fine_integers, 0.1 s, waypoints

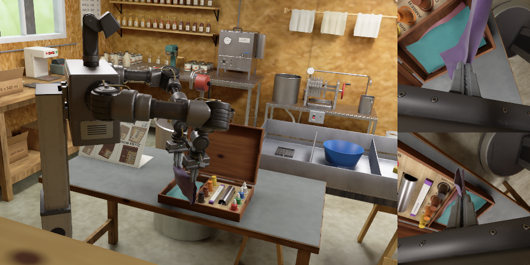R 461 -124 184, -2 19 -98, -99 -10 0, 2. L 443 50 184, -1 5 -100, -99 -10 0, 2. Base. Camera -103 -1531 924, 36 88 -32, 93 -36 6
46058,-12439,18390,-22302,20108,2204,240,44258,4989,18393,-23082,20836,578,217,0,0,0

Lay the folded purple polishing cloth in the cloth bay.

46022,-11950,18381,-21706,20703,2144,182,45123,5582,18491,-22579,21364,563,187,0,0,0
